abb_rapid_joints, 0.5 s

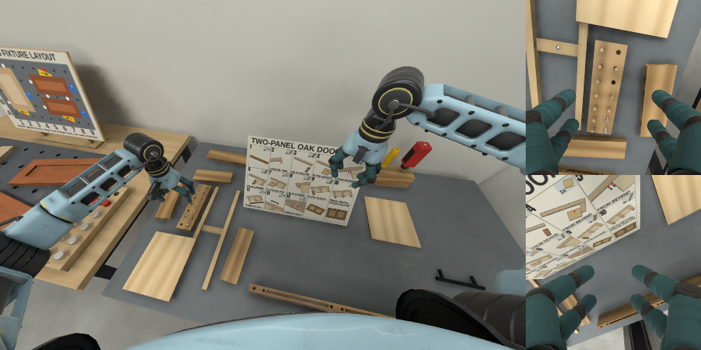R joints 100 71 -90 122 -82 97 6, 399 -268 301, 0 0 -100, -70 -71 0, 38, tips 19 -28 131, 19 27 131, -19 27 131, -19 -28 131. L joints 51 48 -56 95 -114 95 119, 490 258 140, -1 0 -100, 16 99 0, 79, tips 19 48 131, 19 -47 131, -19 -48 131, -19 47 131. Torso joints 773. Base. Camera 128 -9 668, 62 -6 -78, -10 -99 0
T_ROB_R: MoveAbsJ [100.4,70.5,-89.7,121.6,-82.1,96.6,6.0], vmax, fine, tool0;
T_ROB_R: g_MoveTo 38.4;
T_ROB_R: Set_thumb [18.6,-27.6,131.0];
T_ROB_R: Set_index [18.6,27.0,130.9];
T_ROB_R: Set_middle [-18.6,27.1,131.0];
T_ROB_R: Set_ring [-18.6,-27.5,131.1];
T_ROB_L: MoveAbsJ [50.7,48.4,-55.6,95.2,-114.3,95.0,118.8], vmax, fine, tool0;
T_ROB_L: g_MoveTo 79.2;
T_ROB_L: Set_thumb [18.8,48.1,131.3];
T_ROB_L: Set_index [18.6,-47.4,131.4];
T_ROB_L: Set_middle [-18.6,-47.8,131.4];
T_ROB_L: Set_ring [-18.6,47.5,131.1];
Set_torso [773.3];
Set_base [0.0,0.0,0.0];

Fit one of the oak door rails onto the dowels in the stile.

T_ROB_R: MoveAbsJ [100.4,70.7,-89.7,121.7,-82.1,96.6,6.0], vmax, fine, tool0;
T_ROB_R: g_MoveTo 39.0;
T_ROB_R: Set_thumb [18.6,-27.9,131.0];
T_ROB_R: Set_index [18.6,27.8,130.8];
T_ROB_R: Set_middle [-18.6,27.8,130.9];
T_ROB_R: Set_ring [-18.6,-27.5,131.0];
T_ROB_L: MoveAbsJ [55.2,41.1,-56.8,61.9,-116.6,85.5,96.3], vmax, fine, tool0;
T_ROB_L: g_MoveTo 79.5;
T_ROB_L: Set_thumb [18.8,48.3,131.3];
T_ROB_L: Set_index [18.6,-47.7,131.3];
T_ROB_L: Set_middle [-18.6,-48.2,131.4];
T_ROB_L: Set_ring [-18.6,47.9,131.1];
